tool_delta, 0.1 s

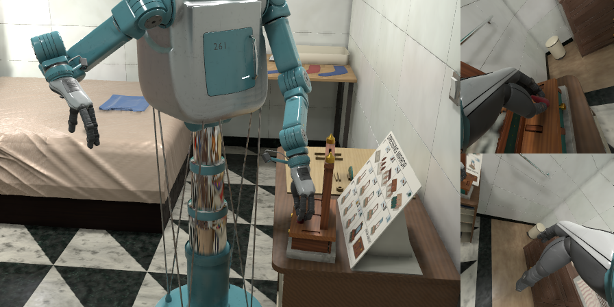R -349 437 1188, 0 100 1, 65 0 -76, 96, tips 15 -12 123, 21 106 124, 4 106 125. L 213 726 1334, 0 100 -1, -33 1 94, 10, tips 15 -35 123, 24 -59 125, 6 -60 125. Base. Camera 832, 1 38 93, 100 -1 0

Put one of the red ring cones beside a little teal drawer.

R500501500t500500500i500500500 L498504512499500500490t502481493i498510497m500510495 B500500500
